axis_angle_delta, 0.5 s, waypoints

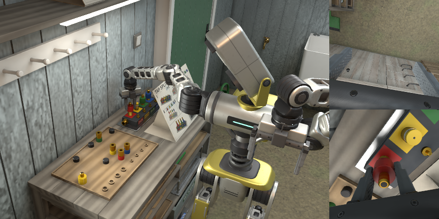R -245 -678 913, 0 0 -100, -78 63 0, 36. L 381 135 1311, 0 0 -100, 0 100 0, 110. Base. Camera 1133 153 1857, -78 -35 -51, -44 90 6

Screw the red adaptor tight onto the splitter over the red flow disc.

right position: 0.0 0.0 -0.4; gripper: 2.6
left position: 0.0 -0.1 0.0
base: 0.0 0.0 0.0
